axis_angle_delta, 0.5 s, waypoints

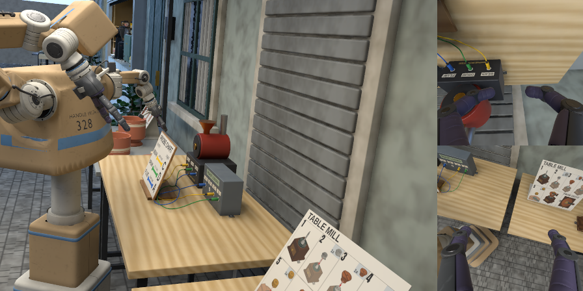R 288 -259 468, 48 35 -81, 67 -74 7, 126, tips 0 -74 146, 0 74 147. L 88 819 220, 43 25 -87, -50 87 0, 45, tips 0 31 130, 0 -31 131. Base. Camera 760 -1346 710, -17 96 -23, 98 20 9

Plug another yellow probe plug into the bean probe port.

right position: -0.1 0.0 0.0; rotation: 0.85 0.53 0.02 0.1
left position: 0.1 -0.3 0.0; gripper: 4.5; thumb: 0.0 0.0 0.0; index: 0.0 0.0 0.0
base: 0.0 0.0 0.0
